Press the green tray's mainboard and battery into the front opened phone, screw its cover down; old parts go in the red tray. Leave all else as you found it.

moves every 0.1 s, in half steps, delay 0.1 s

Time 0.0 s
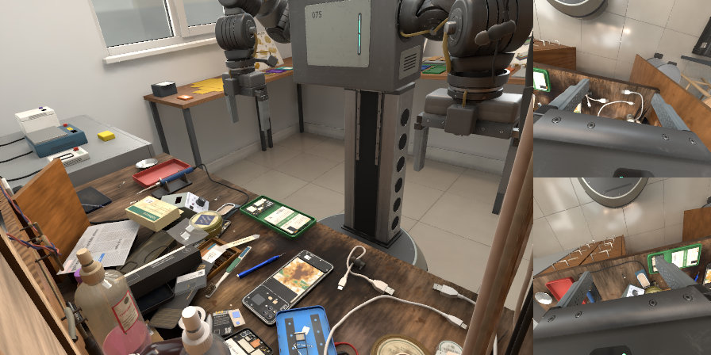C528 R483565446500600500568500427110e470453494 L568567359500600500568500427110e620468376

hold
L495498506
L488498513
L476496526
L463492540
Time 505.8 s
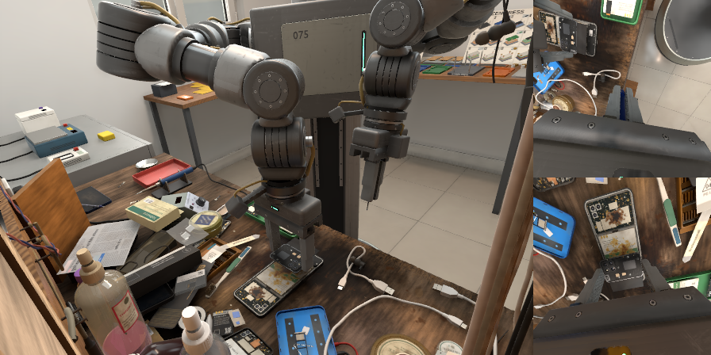C528 R502599360500600499432500573066e451506381 L542582376484597485571523567008e598475371

R562518554e555498491 L586490536519500479500e543482512
R544522541 L563492529516500485500e532488510
R528526526 L540496518511500488500
R513524512 L519498509
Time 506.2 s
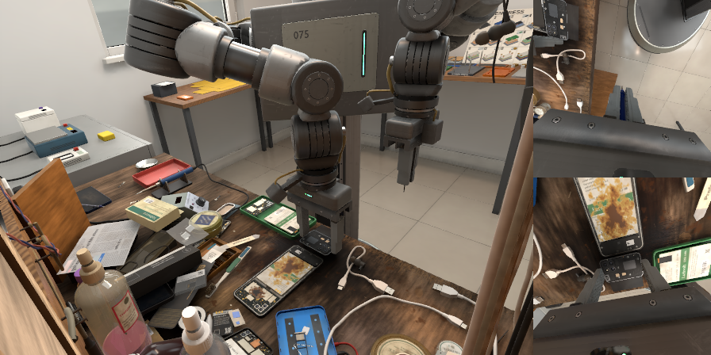C528 R516603372500600500432500573066e463507378 L560580384498600499573502568008e608471374

R504520504
R500512500
R499506499
hold
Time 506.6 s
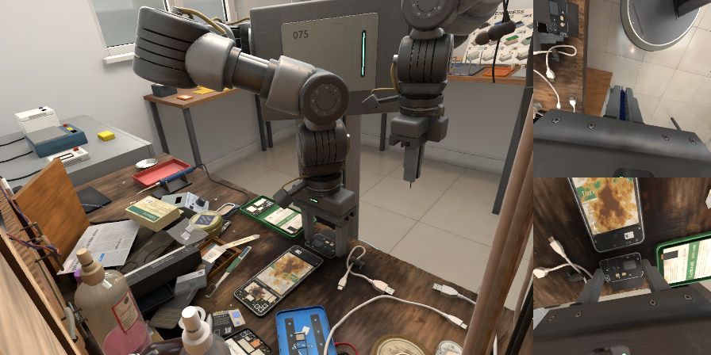C528 R517606373500600500432500573066e464509378 L562580384500600500573500568008e608470374

hold
hold
R499506499500500500510
hold
hold
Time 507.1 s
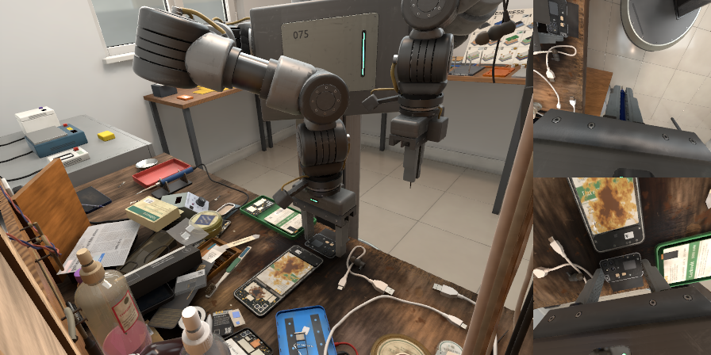C528 R517606373500600500432500573068e463509378 L562580385500600500573500568008e608470374

hold
hold
hold
hold
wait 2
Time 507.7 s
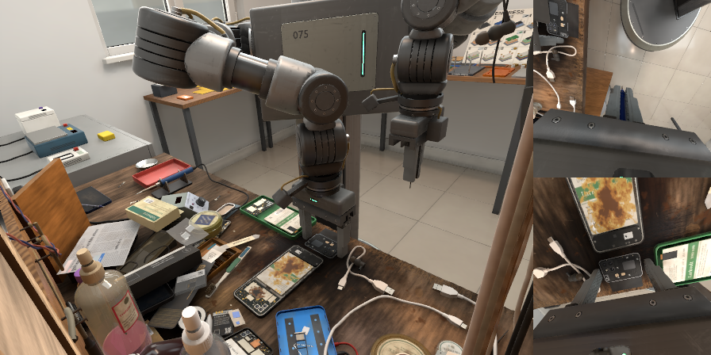C528 R517606373500600500432500573075e463509378 L562580385500600500573500568008e608470374

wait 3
R501504499
R501502499
R501498499
R500494500
R500488500
R499482501 L500500500500498500500
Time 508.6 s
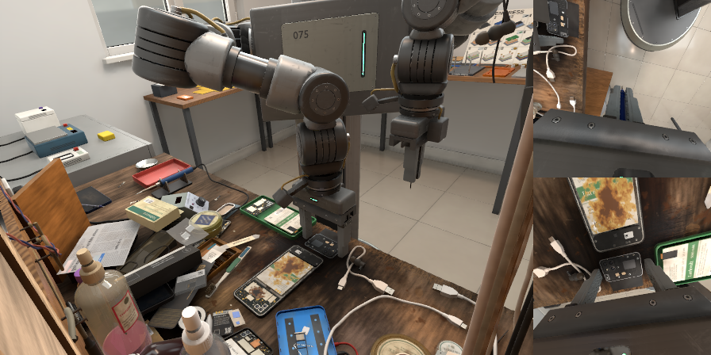C528 R517605373500600500432500573076e463508378 L562580384500600500573500568008e608470374

R496478499499508499500 L496500499501492501500
R491478495496518496516 L491502495501482501500
R485478486494532492500 L487504491501466501500
R478480482492544488500 L480504487503450503500
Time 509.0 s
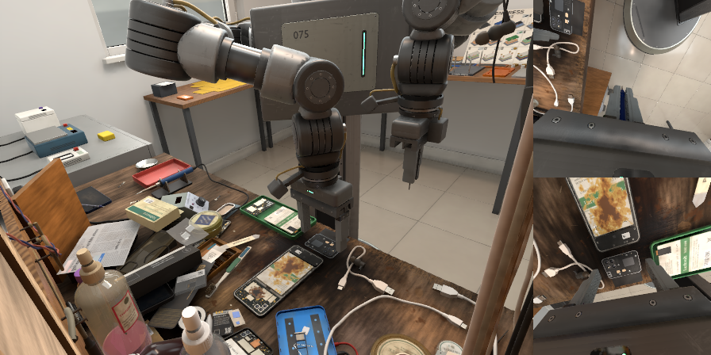C528 R516601372502600498439503579087e461506379 L561580384499600501566500575008e609471374

R472486477489558482500 L472506483504436501500
R469492474489568479500e426510516 L469506480506428503500e487510493
R466494474490572475500e422512520 L469508480506424503500
R466494474493572472500 L468506479506424503500
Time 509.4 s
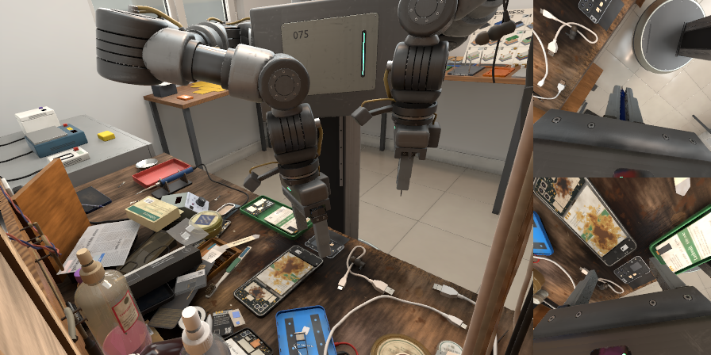C528 R510598367512599488478514596092e448507381 L555581380497600503526498597008e607473372

R468494473495572470500 L468506479507422501500
R466494472497570468500 L468506479508422500500
R468494473499568466500 L469508480508424500500
R466492474500566465500 L468508479507424498500e485518489
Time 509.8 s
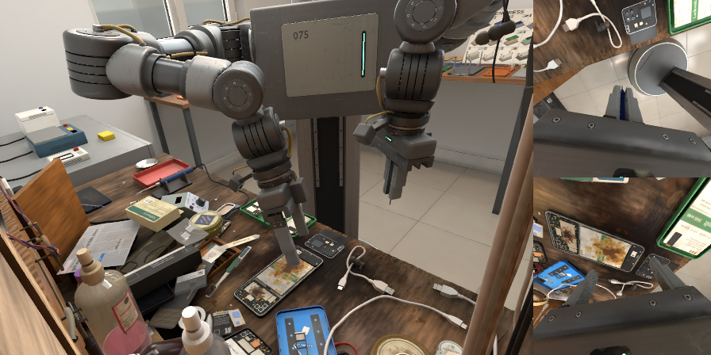C528 R503597362524594476531516593092e432512386 L549583376494600506471492595008e605477370

R469492477501558466500 L468506481508424497500e481516491
R475494480503550470500 L469506480510422498500e484520491
R482496487505536477500 L469508480510422498500
R488496489501522484500 L469508477511424497500
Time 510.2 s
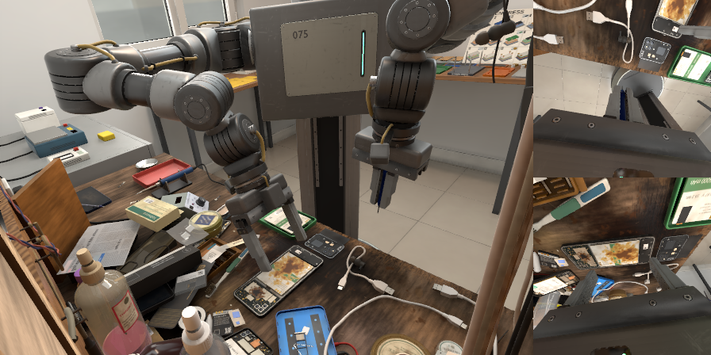C528 R497596357533588465570502572092e417519395 L541584371491599509421487560008e601483368

R494498495500510492500 L468506479511424497500
L468506479510424495500
L469506480511424494500
L469506480514424494500
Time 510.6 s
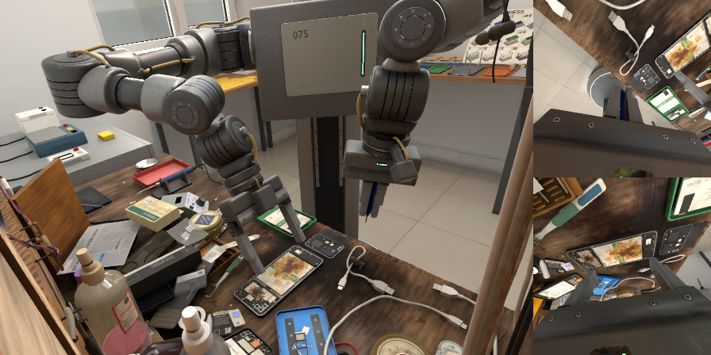C528 R496595356535586463573500568092e414520397 L536585367489599512402487516008e599487366

L469508480514424494500e486526492
L469508480514424494500e481524494
L468506479514426494500
L468506479515424492500
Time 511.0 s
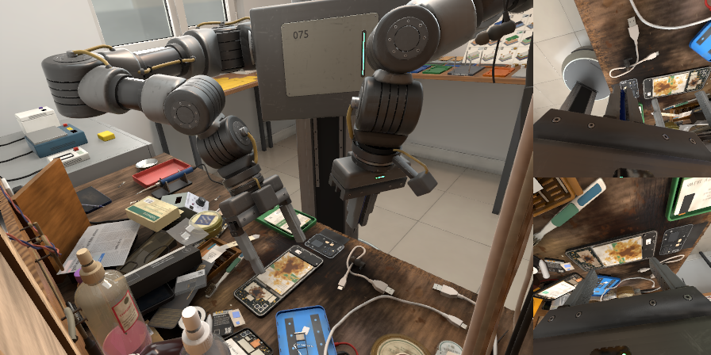C528 R496595356535586463573500569092e414520397 L528587362486598515410494456008e595494364

L469508480517424491500
L469506480515424489500
L469506480515426489500
L467506480517426491500
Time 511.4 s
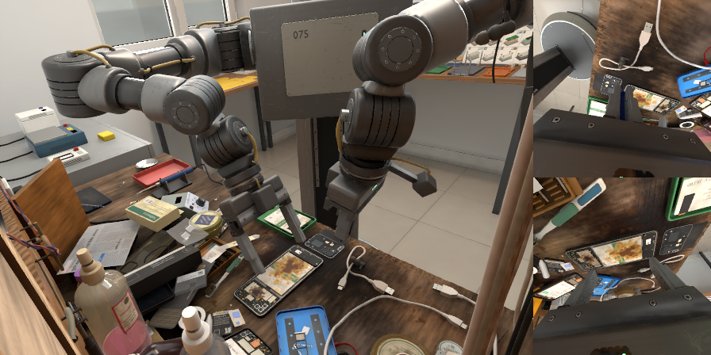C528 R496595356535586464573500569092e414520397 L523588358484597518441505420008e591499363

L468508479517426491500e477526498
L469506477518426489500
L469506480519426488500
L469506480519426488500
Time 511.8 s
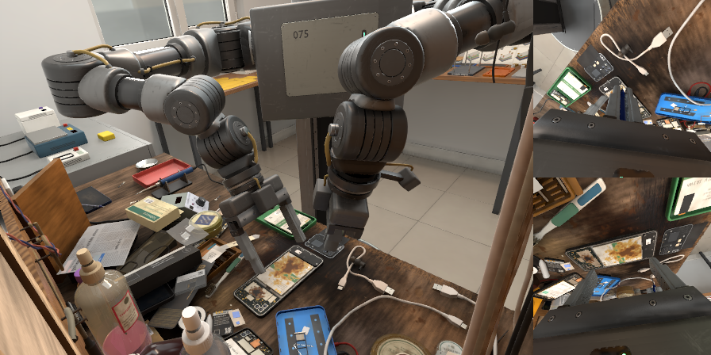C528 R496595356535586464573500569092e415520397 L516590354481596521490520402008e586505362

L469508480518426487500
L468506479518428487500
L471506481518436487500
L477504484515446489500
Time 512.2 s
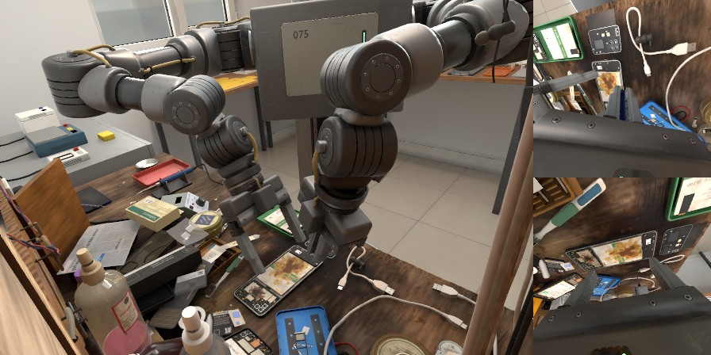C528 R496595356535586464573500569092e415520397 L509591349478595524547532417008e577513363

L484504491512460492500
L488502495507474495500e487496505
L496500496504486498500
hold
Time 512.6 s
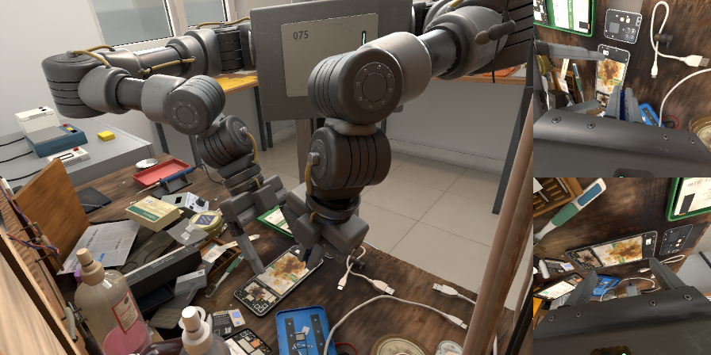C528 R496595356535586464573500569092e414520397 L507592348477594525564534431008e574514364

hold
hold
hold
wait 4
R501506501 L499506501
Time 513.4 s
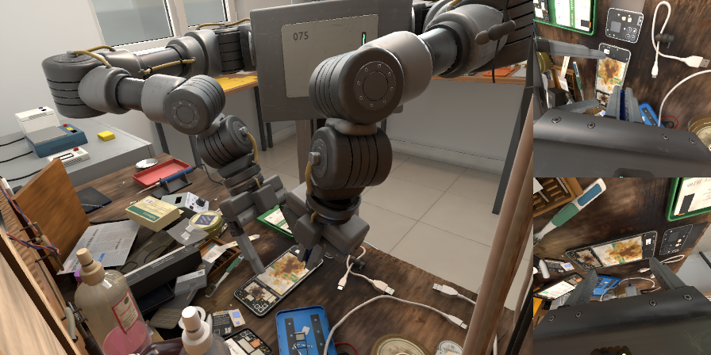C528 R496595356535586464573500569092e414521397 L506592348476594525564535432008e574513364

R501514501 L497512503
R500524500e501508499 L496520504
R500530500e503516500 L495524506499502499500
R500532500 L495526506
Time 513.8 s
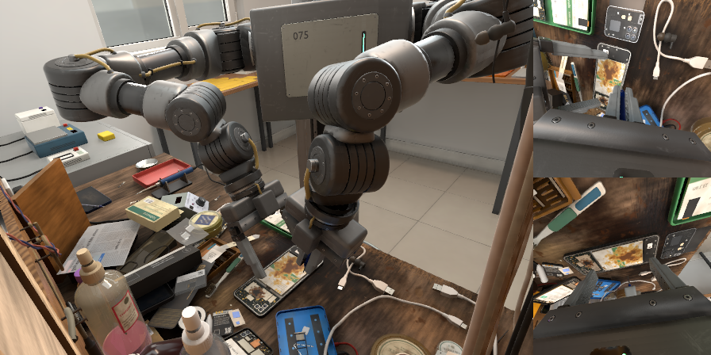C528 R497600356535586464573500569092e415523396 L506595348477594525564534431008e573515364

R500534500 L495524506
R500526500 L497516503
R500520500 L499510501
R499524501 L500506500
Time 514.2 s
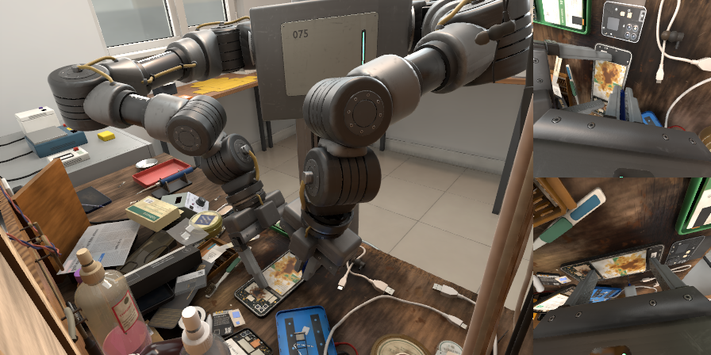C528 R497603356536586463573499569091e415526397 L505599349477594525564534431008e572518365

R499524501502500504500 L500506500
R499526501
hold
hold
hold
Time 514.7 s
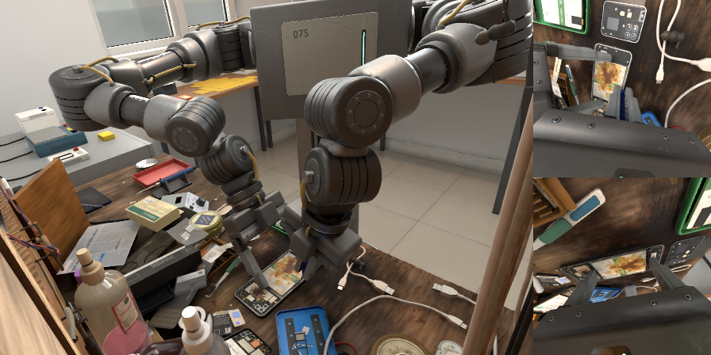C528 R497603356536586464573498569091e414527397 L505599349477594524564534431008e572518364

hold
L500502500
hold
L501500499
hold
L501500496
L501502496
L500504497
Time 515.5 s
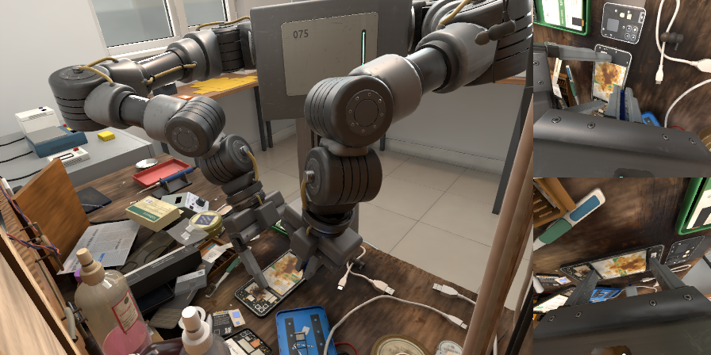C528 R497603356536586464573498569091e414527397 L505599349477594525564534431008e572518364

L500506497
L500506497
hold
hold
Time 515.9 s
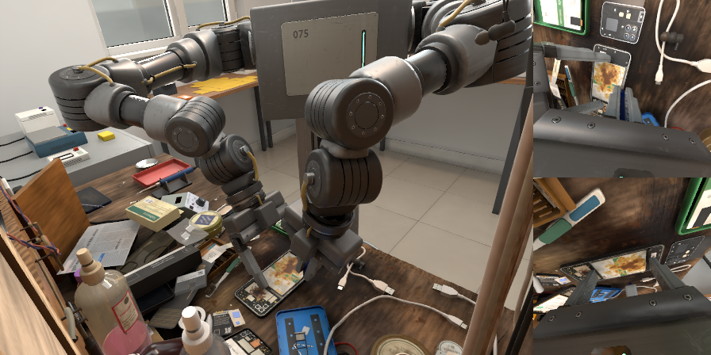C528 R497603356536586464573498569091e414527397 L505599349477594525564534431008e572518364

hold
hold
L498502496
L500504494
L500504494
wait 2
